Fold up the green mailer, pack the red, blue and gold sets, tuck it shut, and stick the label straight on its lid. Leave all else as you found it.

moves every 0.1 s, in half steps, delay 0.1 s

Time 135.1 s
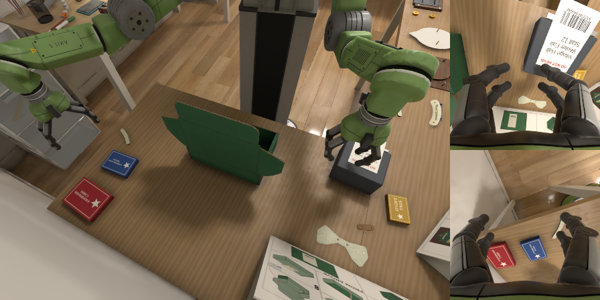C558 R373641358500600500569500573118t519432647i518567647m482567647r482433647e434581406 L572635327500600500597500474050t518533647i518467647m482467647r482532646e577597401

B510498517
B510498517
B510497517
B510497516
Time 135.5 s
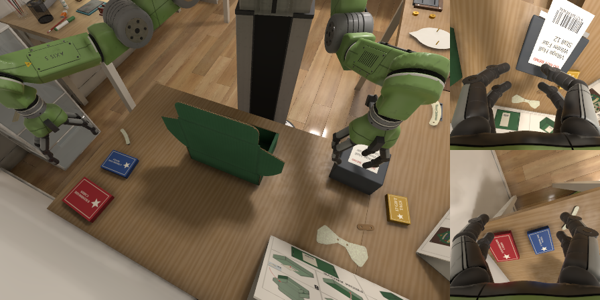C558 R376641346500600500565500576118t519432647i518567647m482567647r482433647e435581397 L576635325500600500598500479050t518533647i518467647m482467647r482532646e577597399

B510498515
B509498514
B508498514
B507498513
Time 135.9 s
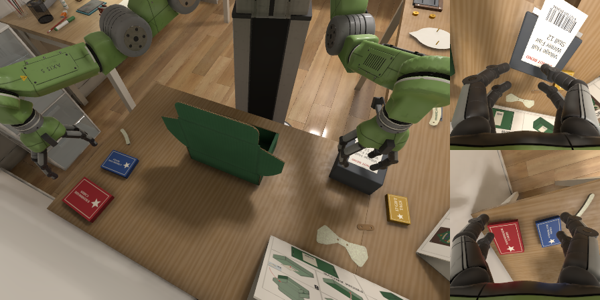C558 R379641335500600500561500579118t519432647i518567647m482567647r482433647e435581389 L580635323500600500599500484050t518533647i518467647m482467647r482532646e578597397

B507499511
B506499509
B505499508
B504499507
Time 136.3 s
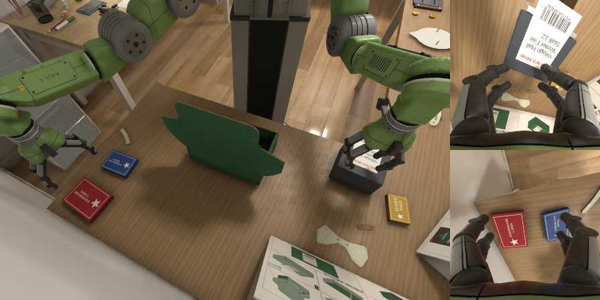C558 R382641327500600500559500581118t519432647i518567647m482567647r482433647e436581383 L583635323500600500599500487050t518533647i518467647m482467647r482532646e578597396

B503499505
B502499504
hold
hold
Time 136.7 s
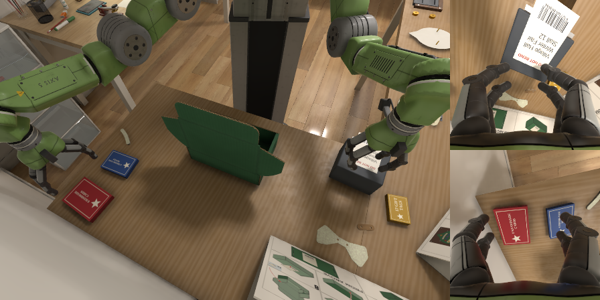C558 R383641324500600500557500582118t519432647i518567647m482567647r482433647e436581380 L584635322500600500599500488050t518533647i518467647m482467647r482532646e578597395

B501500501
B502500503
B503499505
B503499506
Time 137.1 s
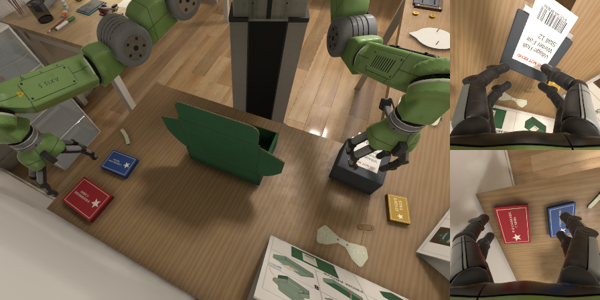C558 R383641323500600500557500582118t519432647i518567647m482567647r482433647e437581379 L584635322500600500599500489050t518533647i518467647m482467647r482532646e578597395

B504499507
B505499507
B505499508
B505499508
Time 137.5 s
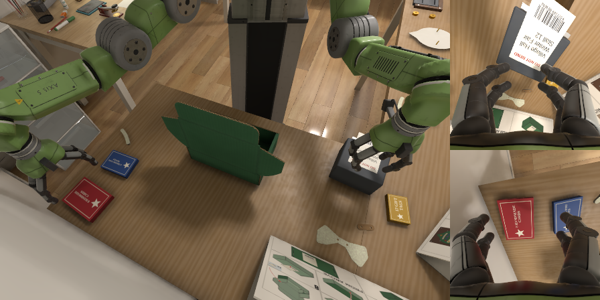C558 R385641317500600500555500583118t519432647i518567647m482567647r482433647e437581375 L586635321500600500600500491050t518533647i518467647m482467647r482532646e578597394

B504499507
B504499506
B503499506
B503499505
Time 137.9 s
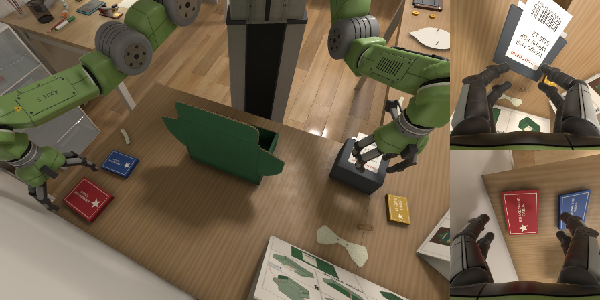C558 R387641313500600500553500585118t519432647i518567647m482567647r482433647e438581371 L588635321500600500600500493050t518533647i518467647m482467647r482532646e579597394

hold
hold
Rr500498499
hold
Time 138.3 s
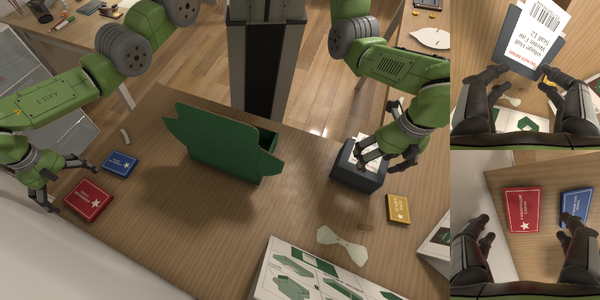C558 R388641311500600500553500585118t519432647i518567647m482567647r482435647e438581370 L588635321500600500600500494050t518533647i518467647m482467647r482532646e579597393

Rr500497499
hold
hold
Rr500496499
hold
hold
hold
Rr500496498
hold
hold
hold
Rr500495498
hold
Rr500494498
R502498501
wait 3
R500534494500498500500t500505500i500496500m500495500r500504500
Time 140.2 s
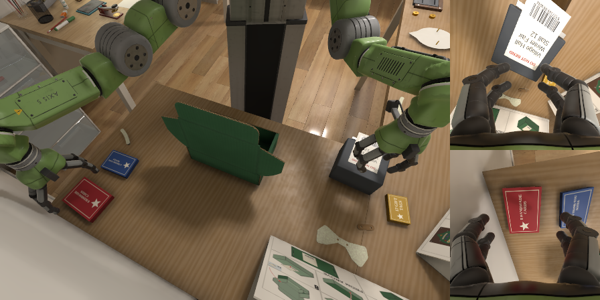C558 R388641311500600500553500585118t519433647i518567647m482567647r482434647e438581370 L588635321500600500600500494050t518533647i518467647m482467647r482532646e579597393

R500570489t500511500i500490500m500490500r500510500
R501582492500498500500t500512500i500489500m500488500r500511500
R500574496t500509500i500490500m500489500r500510500
R502556501t500506500i500489500m500488500r500509500
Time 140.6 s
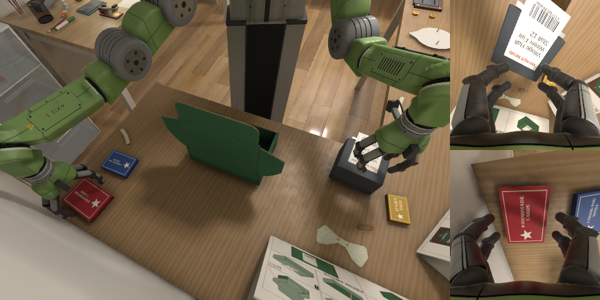C558 R388655310500600500551499586098t519443647i518557647m482557647r482446647e437583368 L589635321500600500600500494050t518533647i518467647m482467647r482532646e579597393

R503532503t500504500i500490500m500495500r500503500
R502514505t500505500i500501500m500501500r500498500
Rt500504500i500500499m500499500r500499500
Rt500499500i500493500m500492500r500508500
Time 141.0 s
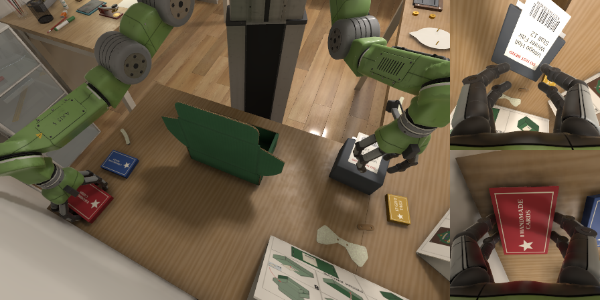C558 R388662309500600500551500586088t519449647i518553647m482553647r482448647e437584367 L589635321500600500600500494050t518533647i518467647m482467647r482532646e579597393

Rt500503501i500483500m500483500r500515500
Rt500508501i500479500m500479500r500521499
Ri500483500m500482500
Rm500484500
R501498503
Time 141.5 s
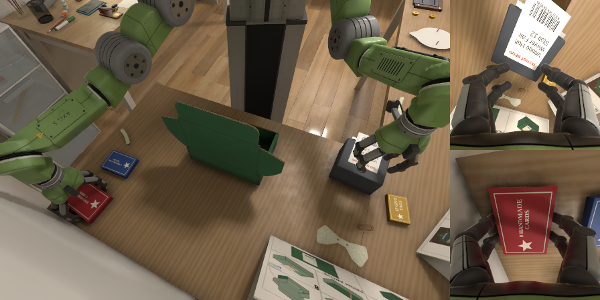C558 R388662310500600500552500586085t519448647i518549647m482549647r482449647e437585368 L589635321500600500600500494050t518533647i518467647m482467647r482532646e579597393

R501482503
R501458503
R502432501
R504416502
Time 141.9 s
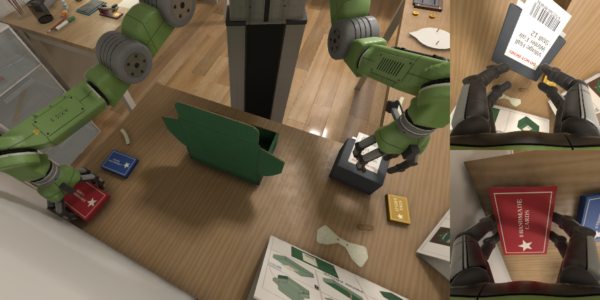C558 R388656310500600500552500586085t519448647i518549647m482549647r482449647e437584368 L588635321500600500600500494050t518533647i518467647m482467647r482532646e579597393

R504416502
R502426501
R501454503
hold
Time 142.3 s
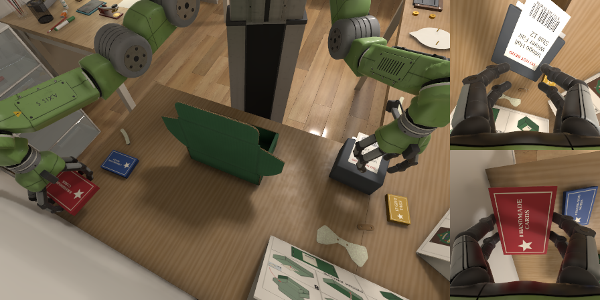C558 R388642310500600499552501586085t519448647i518549647m482549647r482449647e438581369 L589635321500600500600500494050t518533647i518467647m482467647r482532646e579597393

hold
hold
R502496501 B499500499
B495501491
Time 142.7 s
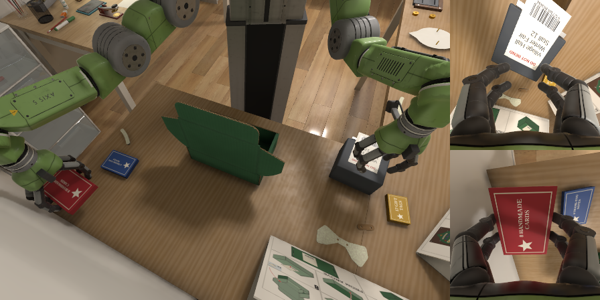C558 R388640310500600500552500586085t519448647i518549647m482549647r482449647e438580369 L588635321500600500600500494050t518533647i518467647m482467647r482532646e579597393

B486503475
B476506459
B469508446
B464509438
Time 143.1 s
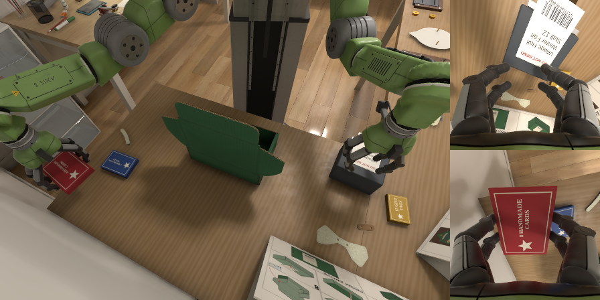C558 R379640329500600501559499581085t519448647i518549647m482549647r482449647e435580381 L580635322500600500599500485050t518533647i518467647m482467647r482532646e578597396

B462510435
B464509438
B470508447
B478506460
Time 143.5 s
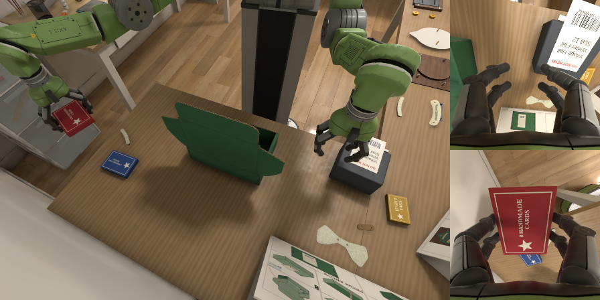C558 R368639377500600499573500568085t519448647i518549647m482549647r482449647e432580415 L564634332500600499594500466050t518533647i518467647m482467647r482532646e575597402

B487503476
hold
hold
hold
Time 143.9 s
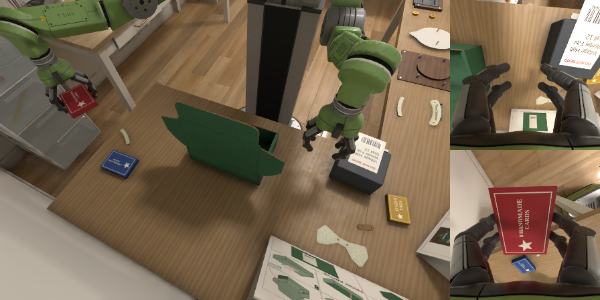C558 R367639390500600500577500563085t519448647i518549647m482549647r482449647e433580429 L559635334500600499592500461050t518533647i518467647m482467647r482532646e574597405

hold
hold
hold
hold
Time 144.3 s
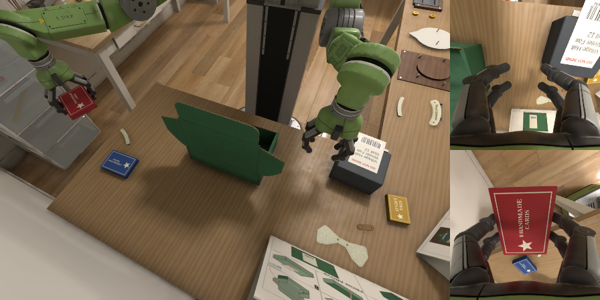C558 R366640390500600500577500564085t519448647i518549647m482549647r482449647e433580429 L559635333500600500592500461050t518533647i518467647m482467647r482532646e574597405

hold
hold
R551498493500512500500
R599496485500522500500
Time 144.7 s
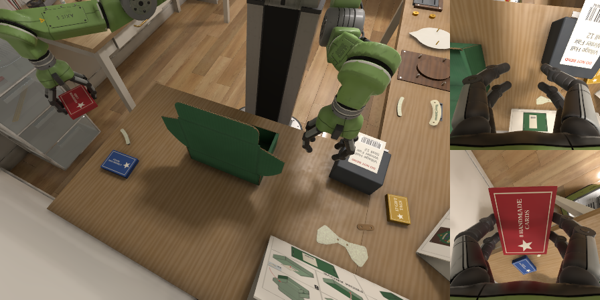C558 R367640390500600500578500563085t519448647i518549647m482549647r482449647e433580429 L559635333500600500592500461050t518533647i518467647m482467647r482532646e574597405

R620496483500526500500
R621494481500528500500
R621498481501528498500
R616500481501526498500
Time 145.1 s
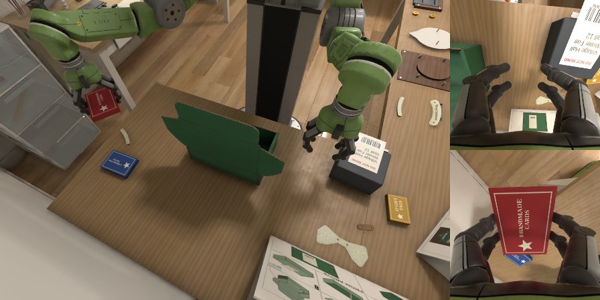C558 R392639385499600499589501546085t519448647i518549647m482549647r482449647e450590432 L559635333500600500592500461050t518533647i518467647m482467647r482532646e574597405

R616500481501526498500
R616500481501526498500
R619498480502528496500
R619498480502528496500
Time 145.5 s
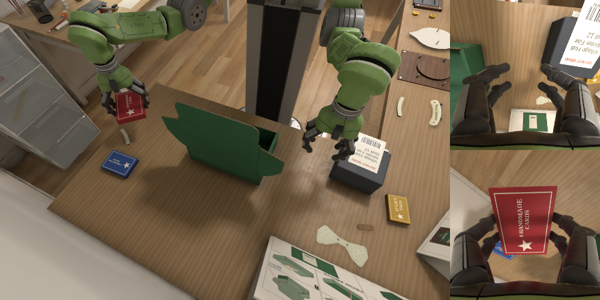C558 R417639381499600500596501527085t519448647i518549647m482549647r482449647e466596437 L559635333500600500592500461050t518533647i518467647m482467647r482532646e574597405

R619498480501528498500
R617500480501528498500
R615500474499532497500
R613498469499536497500e529504503
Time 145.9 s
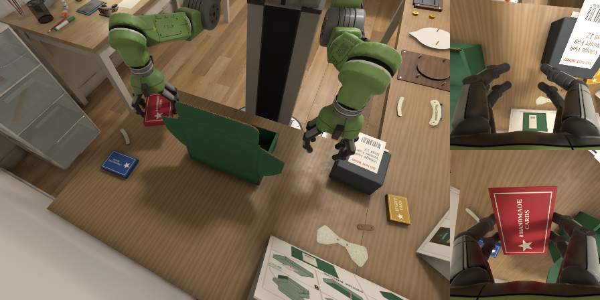C558 R442639376499600500600501506085t519448647i518549647m482549647r482449647e476599441 L559635333500600500592500461050t518533647i518467647m482467647r482532646e574597405

R610498464501540498500e524494495
R611498457501544498500e520496482
R607500451499542497500e519502471
R604500448499538497500
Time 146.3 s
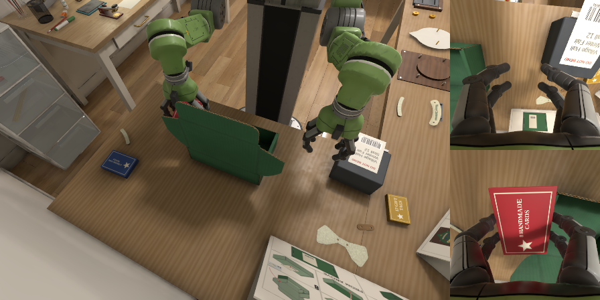C558 R466639368499600501597501475085t519448647i518549647m482549647r482449647e482599440 L559635333500600500592500461050t518533647i518467647m482467647r482532646e574597405

R604498444499528497500
R601496440499516497500
R600496438498508499500
R592504441
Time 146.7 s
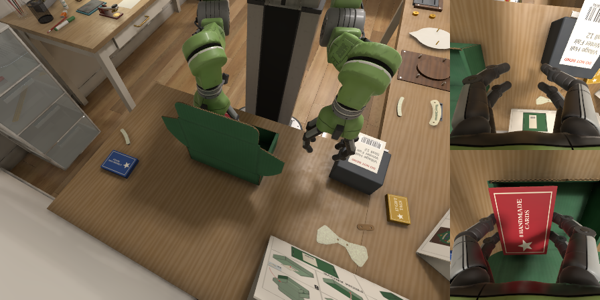C558 R488640355499600501591501459085t519448647i518549647m482549647r482449647e486599430 L559635333500600500592500461050t518533647i518467647m482467647r482532646e574597405

R557538463
R520572489
R504580502
R498568504
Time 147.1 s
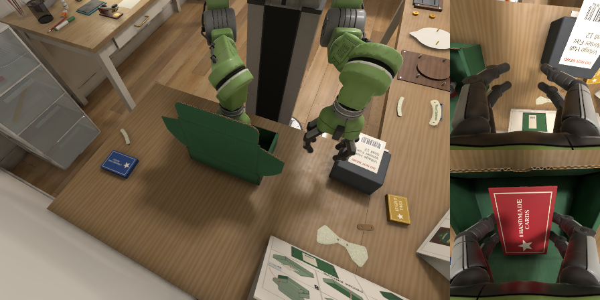C558 R498650348499600501591502458085t519448647i518549647m482549647r482449647e491602422 L560635333500600500592500461050t518533647i518467647m482467647r482532646e574597405

R498548504
R501532503
R502516501
R499508502
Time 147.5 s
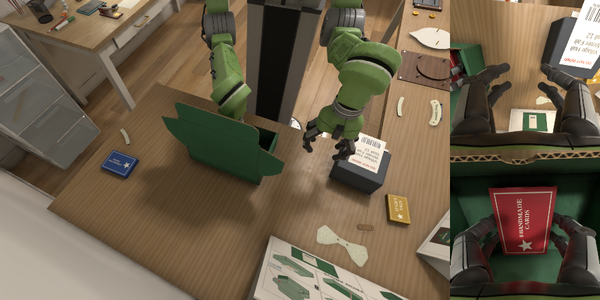C558 R498660348499600501591501458085t519448647i518549647m482549647r482449647e490605424 L559635333500600500592500461050t518533647i518467647m482467647r482532646e574597405

R499502502
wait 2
Rt500504500i500492500m500492500r500511500
Rt500499500i500499500m500499500r500500501
Ri500501500m500501500r500499500
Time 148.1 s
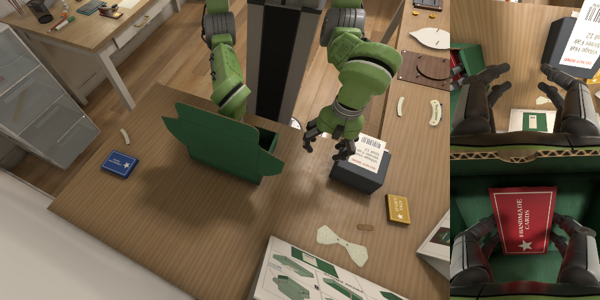C558 R498661348500600500591500458086t519448647i518549647m482549647r482448647e490605424 L559635333500600500592500461050t518533647i518467647m482467647r482532646e574597405

Rt500499500i500502500m500502500r500499500
Rt500498500i500502500m500502500r500499500
Rt500497500i500503500m500503500r500498500
Rt500493500i500509500m500510500r500492500
Ri500508500m500511500
Rt500497499m500511499r500496499
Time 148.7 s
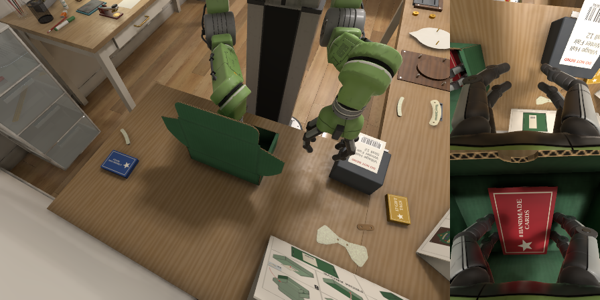C558 R498661348500600500591500458099t519442647i518556647m482556647r482442647e490605424 L559635333500600500592500461050t518533647i518467647m482467647r482532646e574597405

Rm500504499
Rm500499500r500501500
hold
R499492502
R499482502
